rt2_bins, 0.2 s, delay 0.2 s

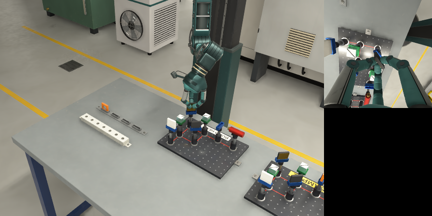R 367 185 987, -5 -7 -100, -96 27 3, 8, tips 0 -12 151, 13 7 153, -9 5 152. Base. Camera 1305 788 1768, -63 -51 -59, -64 77 2

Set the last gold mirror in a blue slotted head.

0 128 128 124 128 128 128 255 128 128 128 128 128 128 128 128 128 128 128 128
